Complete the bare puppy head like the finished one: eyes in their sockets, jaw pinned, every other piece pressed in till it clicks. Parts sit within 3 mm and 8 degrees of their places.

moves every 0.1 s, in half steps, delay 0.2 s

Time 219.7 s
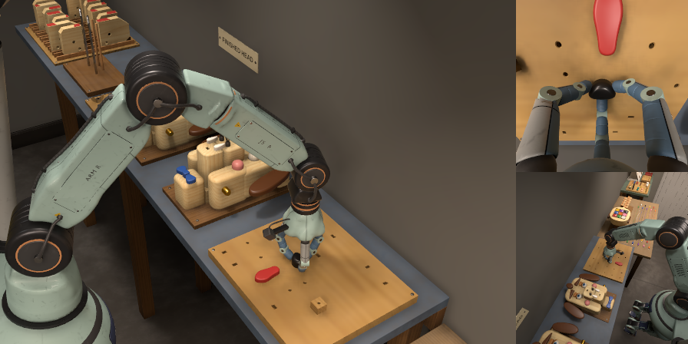C536 R528739486501600500496500600026t500475646i522513646m489507646e457627474

R491424519
R483414536
R473414553499500503500
R465422565t500511496i486493494m513492492
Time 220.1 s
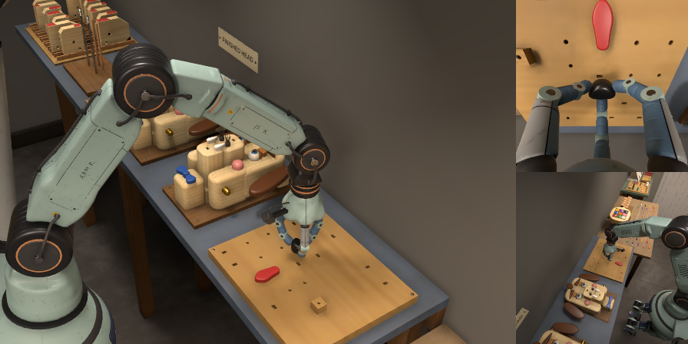C536 R527727488501600500496500600027t500475646i522513646m489506646e452623473

R462432573t500513495i484492493m515491491
R460438579t500514494i483490492m516490489
R457442582
R456446585
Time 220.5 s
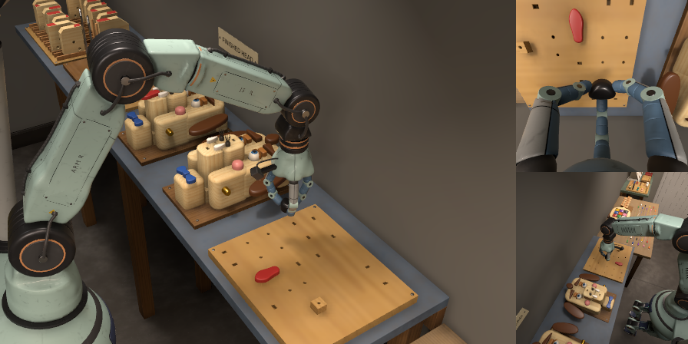C536 R520709502500600500496500600026t500475646i522513646m489506646e443618476

R455448587
R456452589
R454456590
R453462591
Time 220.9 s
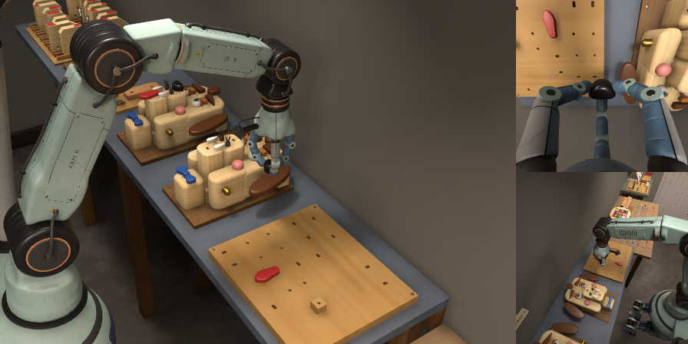C536 R510697521500600500496500600026t500475646i522513645m489506645e437616480

R452468593
R452474593
R453486591
R458504579
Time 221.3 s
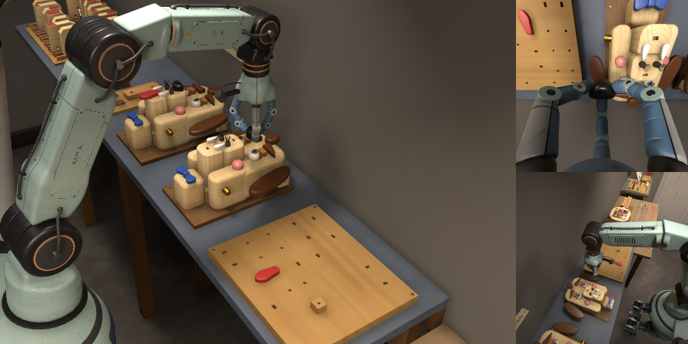C536 R500688541500600500496500600026t500475646i522513645m489506645e435617486

R469520559502500499500
R480532539t500512496i486492494m513492493
R490534517t500509496i488494495m510494494
R497528503
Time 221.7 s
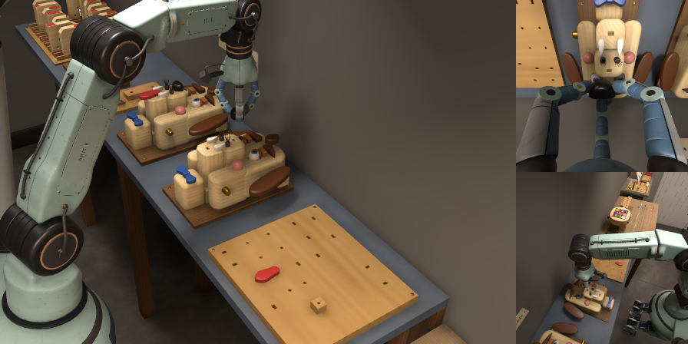C536 R491688558500600500496500600026t500475646i522513645m489506645e435620494

R500514500
R502504499t500510497m511493494
hold
hold
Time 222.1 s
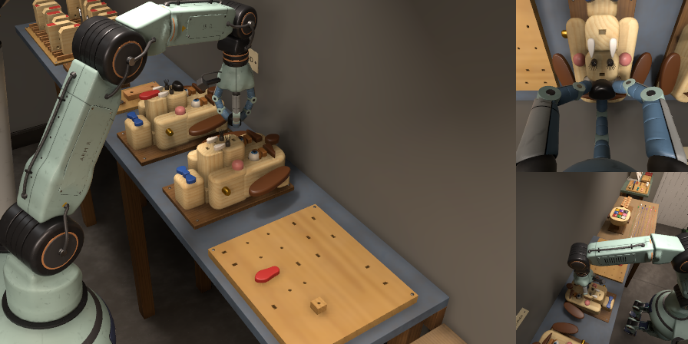C536 R490694561500600500496500600027t500475645i521513646m488506646e435621495

R497512499
R497528499502500499500
R497536499
R500536500i489492495
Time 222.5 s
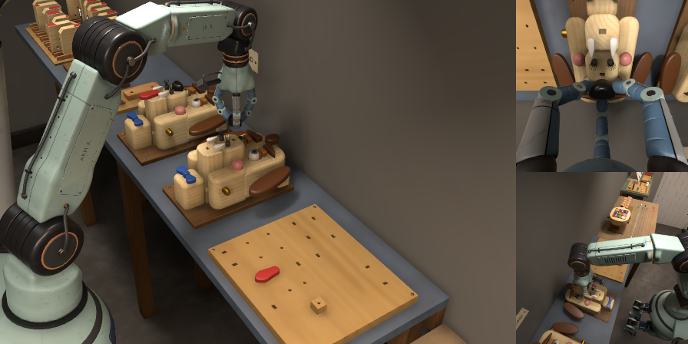C536 R490695561500600500496500600027t500475646i521514646m488506646e435621495

R500530500
R500520500499500498500
R501510497
R501506497
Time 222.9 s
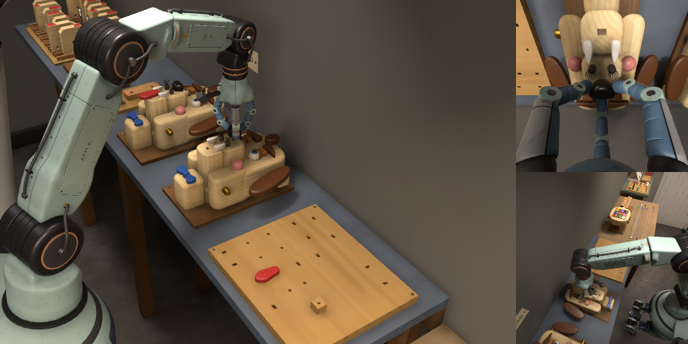C536 R490703561501600501496499600027t500475646i522513646m488506646e436621496

R502504499
R502504504
R499506503t500511496i488492495m512493493
R496506502t500510496i489493495m511494494
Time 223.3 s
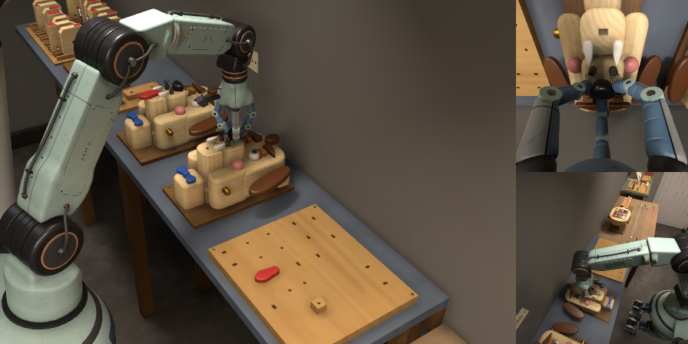C536 R490704560501600501496499600027t500475646i522513646m488506646e436621496

R497506499t499512495i487492494m513493492
R499504498t499510496i489493495m511494494
R501502497
R502504499
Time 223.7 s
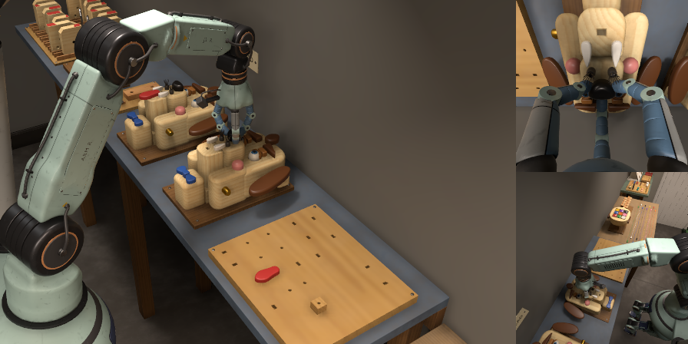C536 R490705561501600501496500600026t500475646i522513646m489507646e436621496

R502504499
R500506500
Rt499511496i486491494m513492493
Rt499512495i485490493m514491491
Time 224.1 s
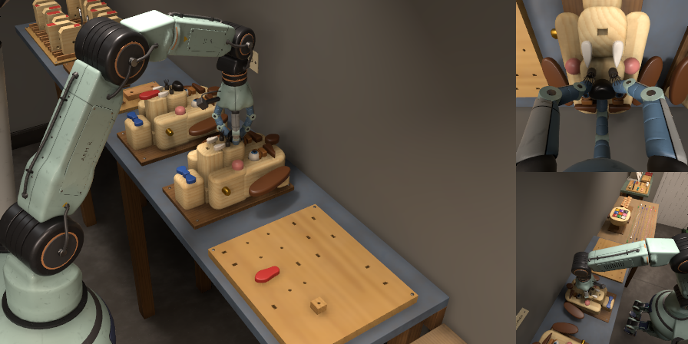C536 R490706561501600501496499600026t500475646i522513645m489507646e436622496

Rt499514494i483489492m516490490
Rt499514494
Rt500511496i487492495m512492493
Rt500503499i496497499m504497498
R501502502t500499500i501500500m499500500
Rt500497500i503501500m497502500
R500502500t500495500i504503500m496503500
R500500500t500494500i506503500m486508500
R500498500t500494501i507504501
R500488500t500499501i504502501m490505501
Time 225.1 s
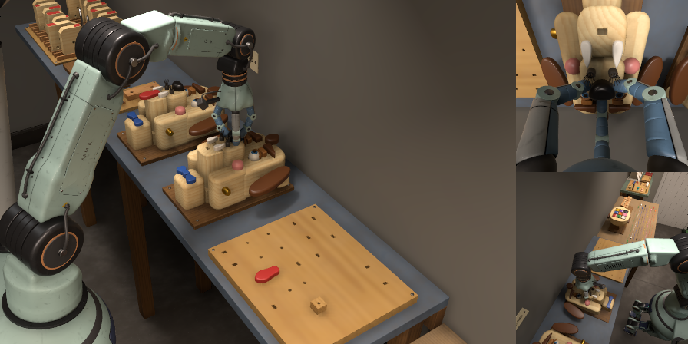C536 R490706561501600501496499600032t500472646i524514645m486508646e436622496

R500478500t500502501i499499501
R497464497500502500500t500503500i497498500
R491456495500506500500t500506500i496497500m504498500
R482462488500514500500t500506500i496497500
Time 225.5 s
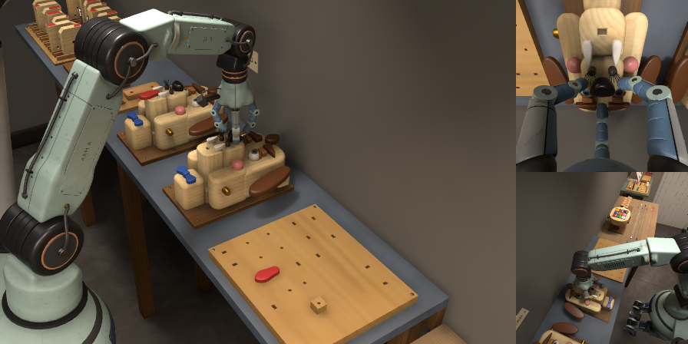C536 R490704561501600501496499600048t500468647i529517647m474515647e436621496

R472472482500520500500t500506500i496498500m505497500
R465480476501528502500t500506500i496498500m505497500
R460486474501534502500t500506500i496498500m504497500
R455492472500536500500t500506500i496498500m505497500
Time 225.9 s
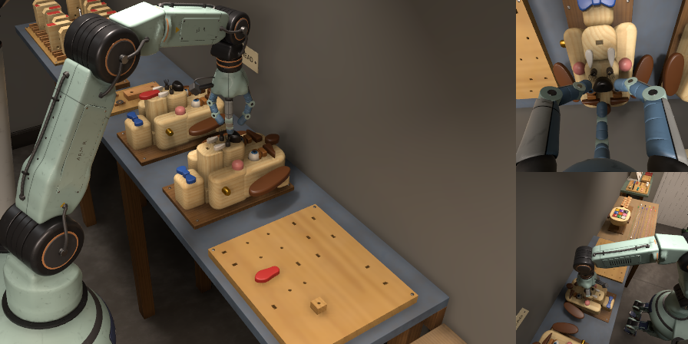C536 R486696558502600501506499600037t500475647i525514647m478513647e432618492

R454498470498536501500t500506500i496498500m505497500
R456506469499536503500t500506500i496498500m505498500
R457512471501536502500t500506500i496497500m505497500
R457518473500536500500t500506500i496497500m505497500
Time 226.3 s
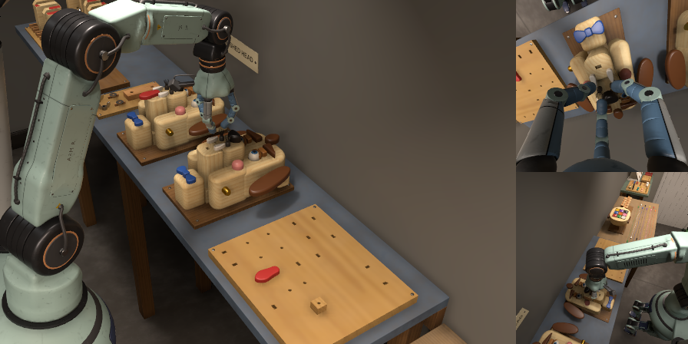C536 R476694552501600501533499595025t500482647i520512647m483510647e425613484

R460524474500536500500t500506500i496497500m505497500
R464532477499536503500t500506500i495498500m505497500
R469538479499536503500t500506500i495498500m505497500
R475542483500536500500t500505500i495498500m505497500
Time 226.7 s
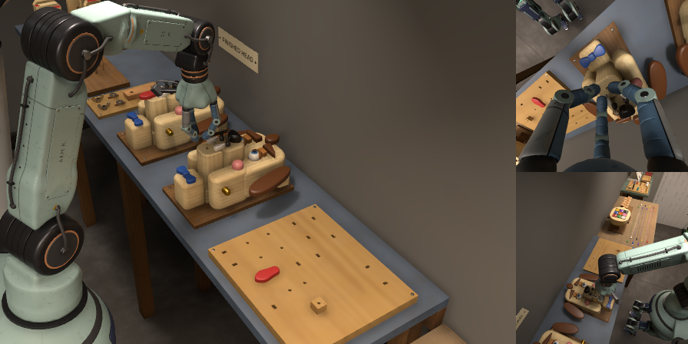C536 R467698546501600501557499582013t500489647i516509647m488507647e420610478

R479546487500534500500i495497500m505497500
R485546491501530502500t500502499i495497500m505497499
R491544495501524502500i495497500
R497536497500514500500i495497500
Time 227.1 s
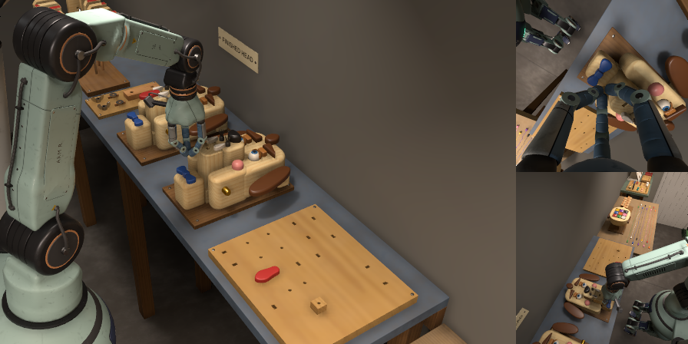C536 R461707542501600500578499563003t500494648i511507647m492505648e419609476

R499528498t500503499i498499499m504497498
R500526500t500506497i495497496m508495495
R500526500i495497496m508495495
R500528500i495497497m508495496
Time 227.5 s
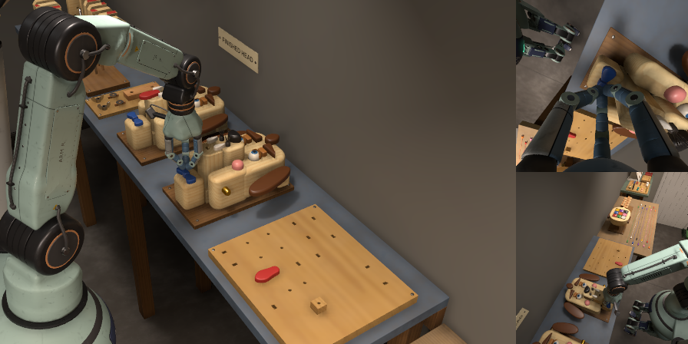C536 R460715542500600501584500554000t500493648i508505648m493504648e420610478

R498530501
R498530501t500508496i493496496m510494495
R498528501
R498508501t500505497i495497497m506496497
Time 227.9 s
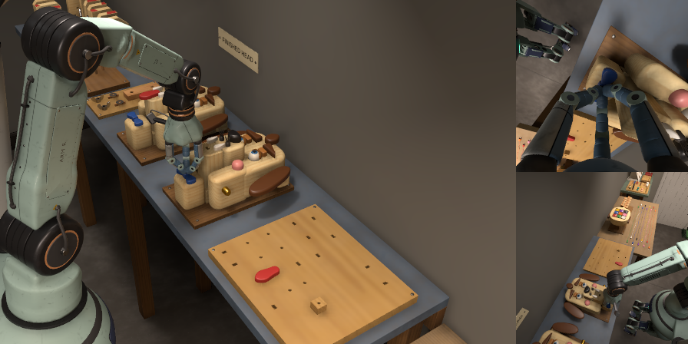C536 R460718541501600501584499554000t500494647i507504646m494504647e421610479

R498486501t500501499i496498500m503498500
R501472502t500507496i493496496m508495495
R505464502t500508496i492495495m510494494
R518452505t500510495i490494493m511493492
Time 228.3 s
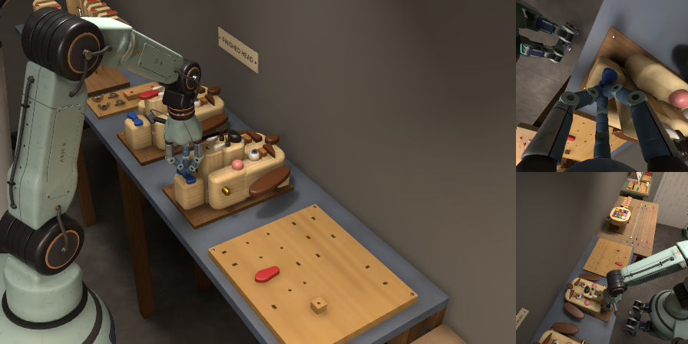C536 R460717542500600500584499554000t500494647i507505647m494504648e420610479

R534438513t500510495i490494493m512493492
R553436520t500511495i489493493m513492492
R563446525t500512494i488493492m514491491
R560468522t500509495i490494494m511493493
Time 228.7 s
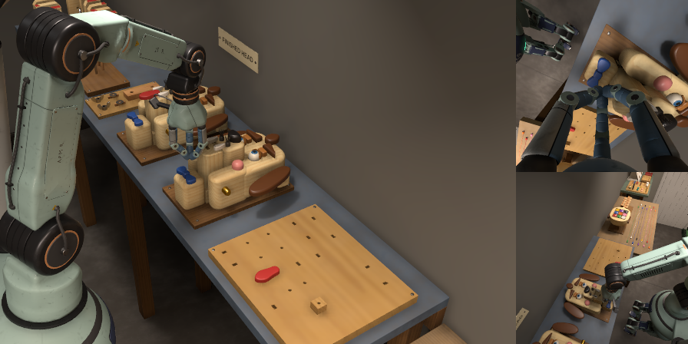C536 R464707543500600501584499554000t500494647i507504646m494504647e420610477

R547492517t500504498i497498498m505497497
R528508509t500503498m504497497
R511518506
R503524503
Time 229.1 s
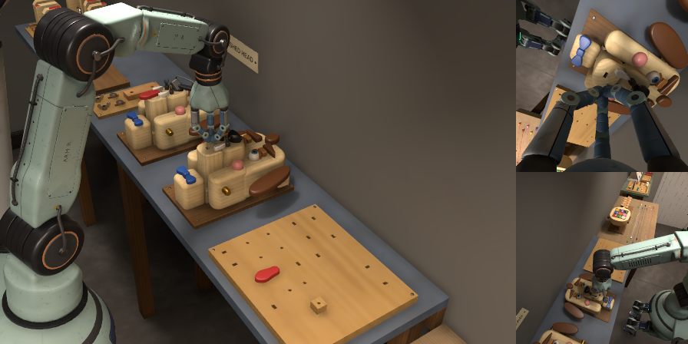C536 R476699547500600500584500554000t500494647i507505646m494504647e425612482

R500528500m505497497
R499528498
R497530499
R498530501t500503498
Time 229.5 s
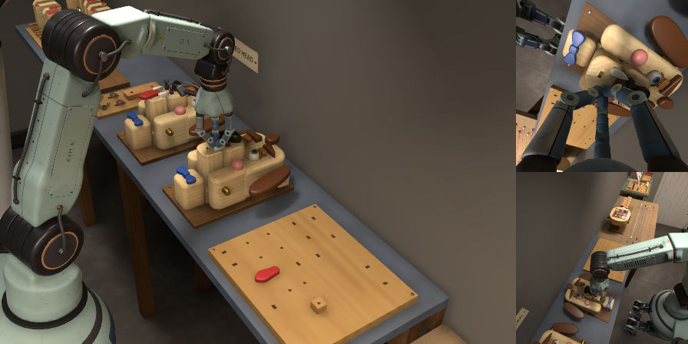C536 R478703548500600501584499554000t500494647i507505646m494504646e427613484

R498526501m504498499
R498506501
R498486501m504499499
R495476504
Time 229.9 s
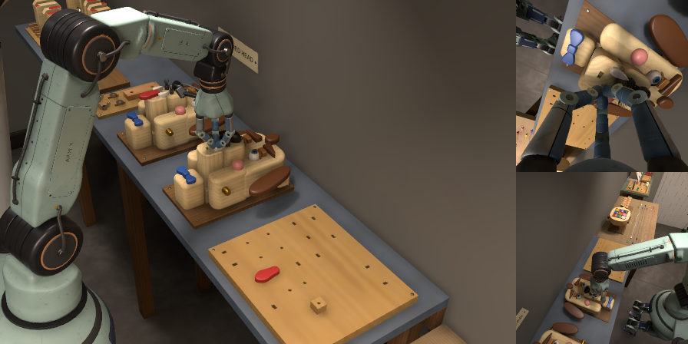C536 R478704548501600502584498554000t500493647i508504645m494504645e426613484

R491476510
R483486525
R475496537
R481508530
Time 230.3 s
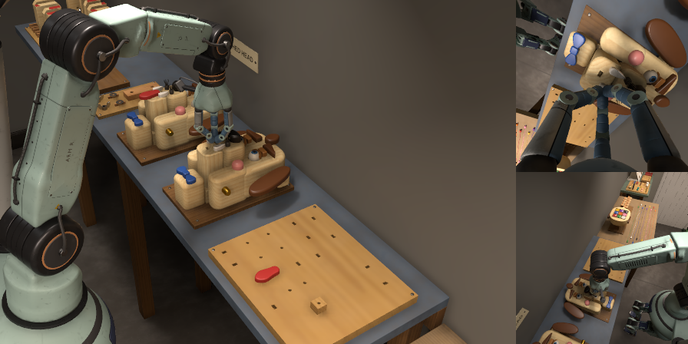C536 R477700549500600501584499554000t500494646i507505646m494505647e426613484

R489516516
R496522506
R499526503
R500528500
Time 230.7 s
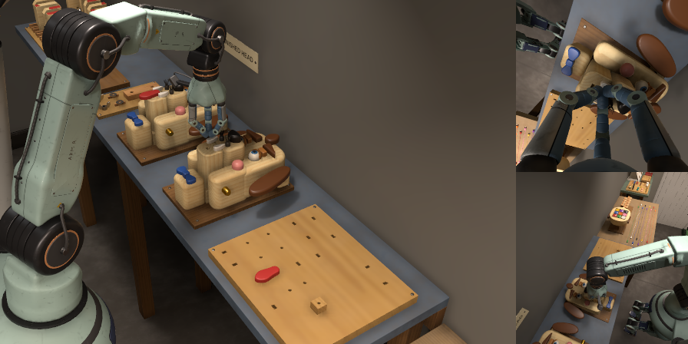C536 R473701555500600500584500554000t500494646i507505646m494505647e426614487

R499530498
R497530499
Rt500503498
hold
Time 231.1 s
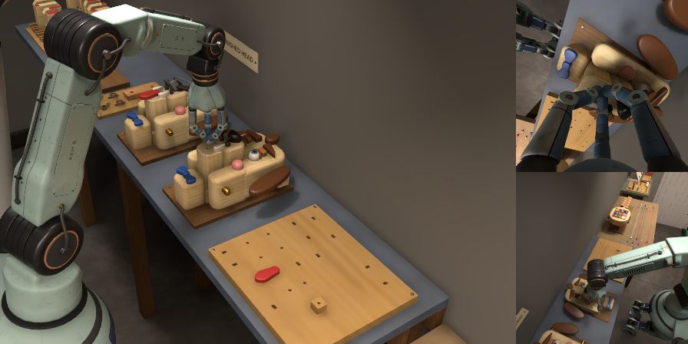C536 R473704555501600502584498554000t500493647i508504645m494504645e427614487

hold
R500506500
R500484500
R504474500m503499499
R512472501i496497498m504498498
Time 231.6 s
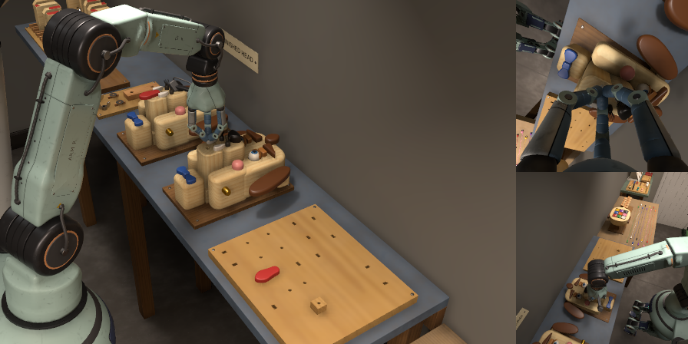C536 R473703555501600501584499554000t500493646i507504645m494505646e426614487

R533476510
R554480518
R563490520
R556502517
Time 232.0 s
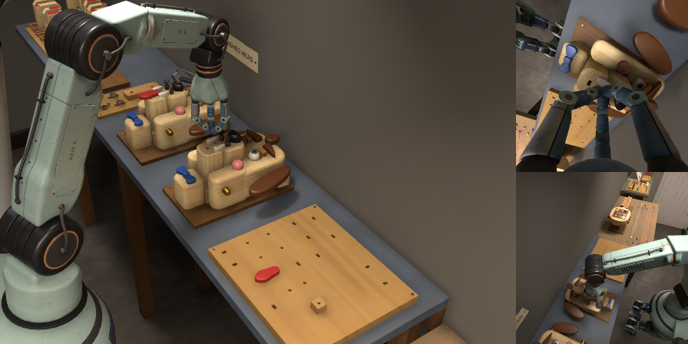C536 R476698556500600501584499554000t500493646i507504646m494505646e428615488

R535512511
R517520504
R505524502
R500528500
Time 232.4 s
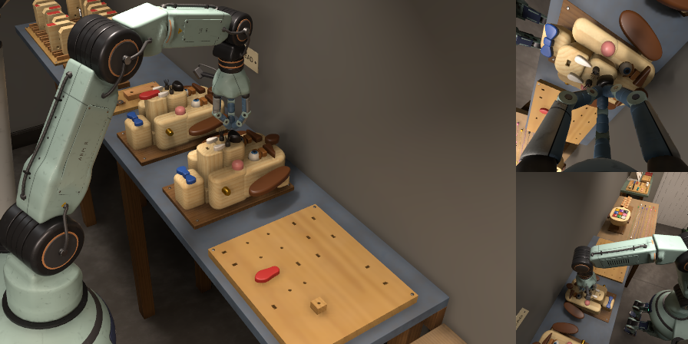C536 R488698560500600500584500554000t500493646i507504646m494505646e434620494

R500528500
R500532500i496498499
R500532500t500515492i483491489m517491489
R500528500t500521488i476487483m523487483
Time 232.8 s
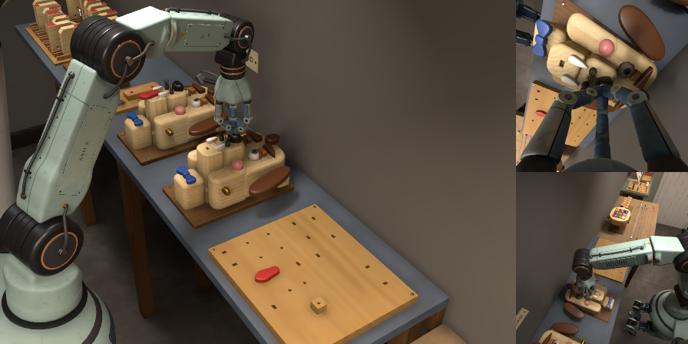C536 R489701560501600501584499554000t500493646i507503645m494504645e435620495

R500510500t500515491i483490488m517490488
R501488502t500501501i499499502m500499502
R499474503498498501500
R493470505497494499500i498499501m501498501
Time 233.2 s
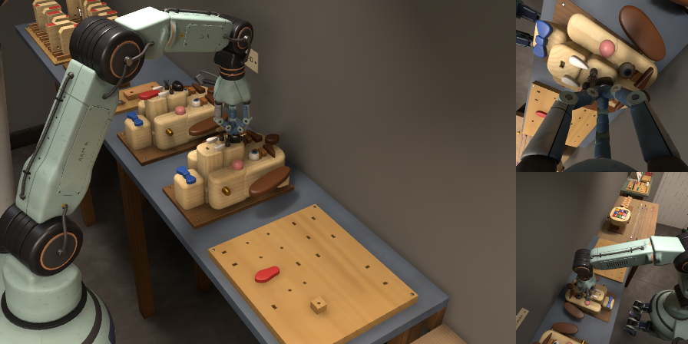C536 R488701560500600501584499554000t500494646i506503645m495504645e435620495

R483478512495486498500t500507496i492495495m507495495
R474488520493478499500t500521488i476487482m523486482
R468506527492472497500t500531477i465480466m534479466
R465522529489466496500t500533474i463479461m536478461
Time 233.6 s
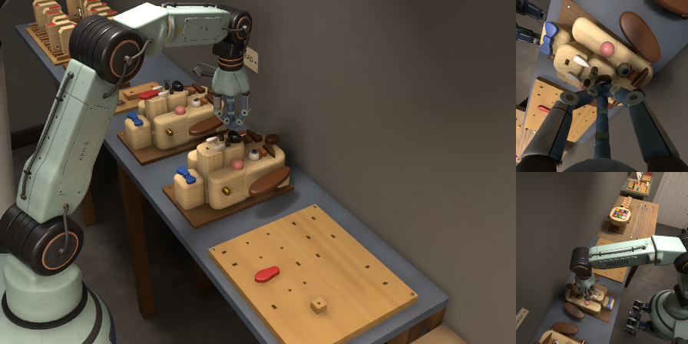C536 R487696561501600498581500558000t500493648i507504647m494504647e434620495

R467534525489466496500t500531475i464479462m536478462
R472542521489466496500t500526480i469482470m531482470
R479544516489468496500t500520486i475486479m524485479
R485542511490472498500t500514491i482490487m517490487
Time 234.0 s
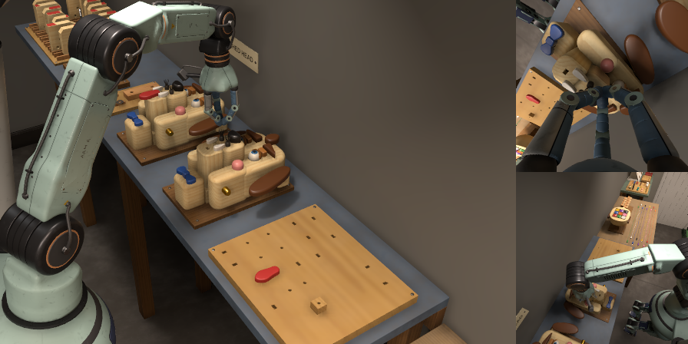C536 R480700567505600492565503576000t500495646i505503646m496504646e432622500

R492536506495480498500t500507495i490495493m510494493
R496530502497490499500t500501498i498500498m502499498
R500528500m502499498
R500528500
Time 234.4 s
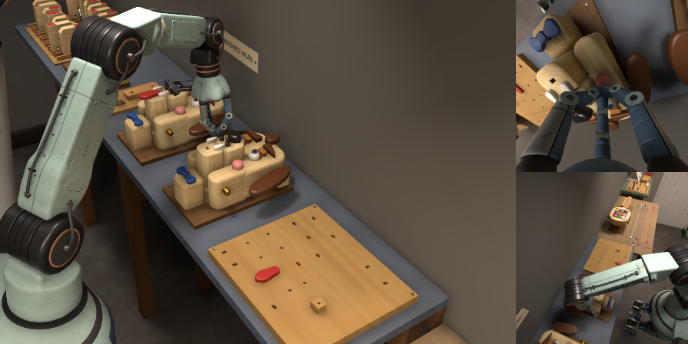C536 R477709569509599486548508587000t500494646i506504646m495504646e432624505

R500528500
R499530498
R499532498t500514492i483491489m517490489
R499528498t500520489i476487483m524486483
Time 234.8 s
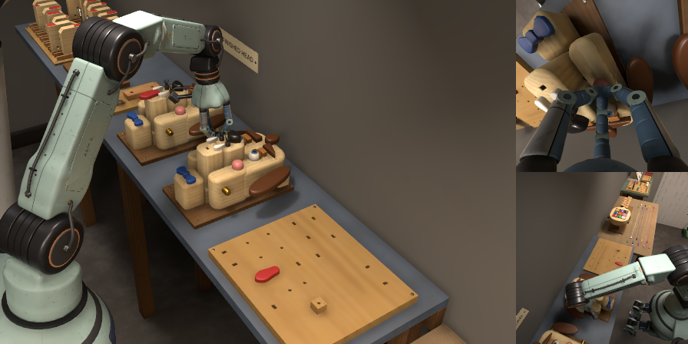C536 R477713570510599486547508588000t500493646i507504645m493504645e432625506

R501508497t500514492i483490488m518490488
R502486499t500501498i497498498m505497497
R504474505t500492501i507503502m494503502
R509470511503500501500t500501501i500500502m500499502
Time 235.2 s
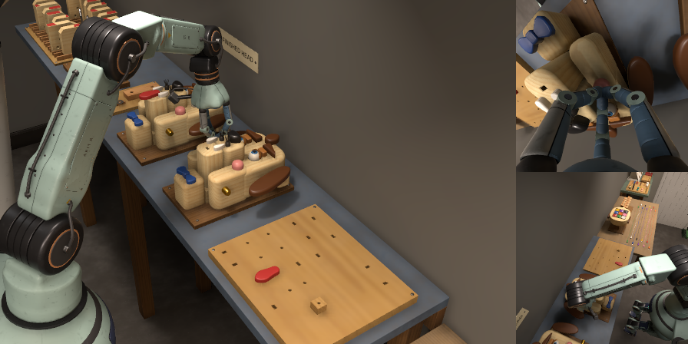C536 R476713569510599486547508588000t500494645i505504644m494504645e432625506

R523478532506502504500t500501502
R540486552509506505500t500503501
R552506569512508508500t500504500i496498500m504497500
R556526574513508510500t500509495i489494493m511493493
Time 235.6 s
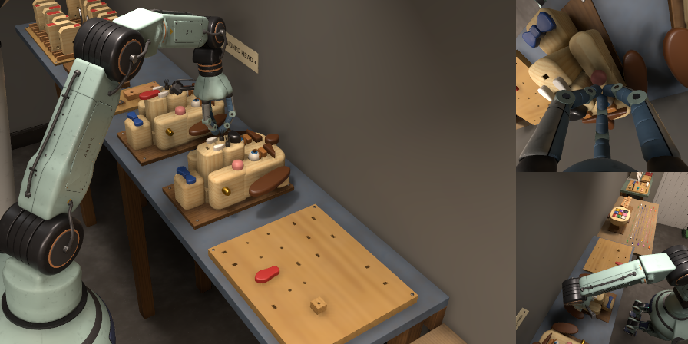C536 R479708573508599488547507588002t500492647i508504647m492505647e433627507

R551544565512508508500t500513493i484491489m516490489
R538556551513506505500t500507497i492495495m508495495
R521548528510504502500t500504498i495497497m505497497
R509538511
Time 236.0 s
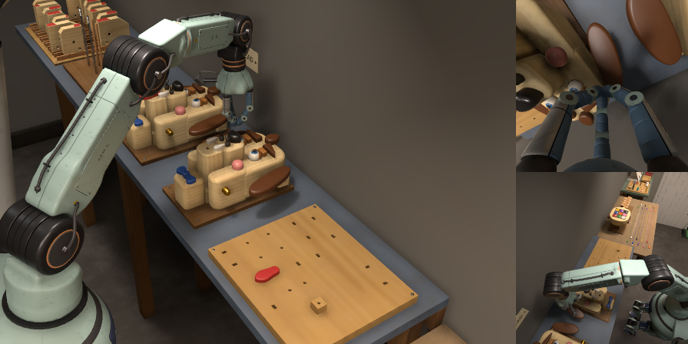C536 R491713588501600496552503585000t500493647i506503647m494503647e443641518

R502530504i495497497
R500530500t500504498
R500528500
R500534500t500509495i488494493m512493493
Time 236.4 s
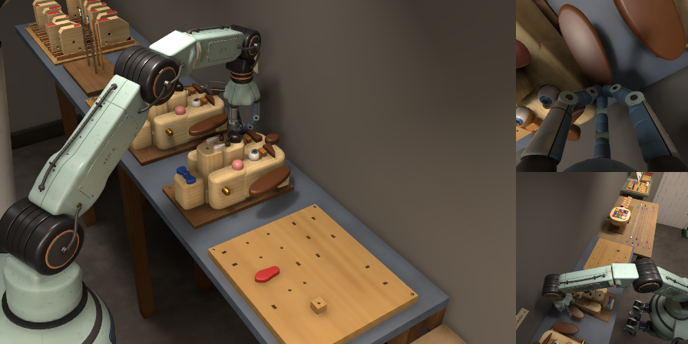C536 R494722592500600500554500584000t500493647i507504647m494504647e446646521

R500536500499500503500t500521487i474485480m526485480
R500532500t500526482i469482472m531481472
R501512502t500518488i477486481m523486481
R501490502t500501501i498498501m502498501
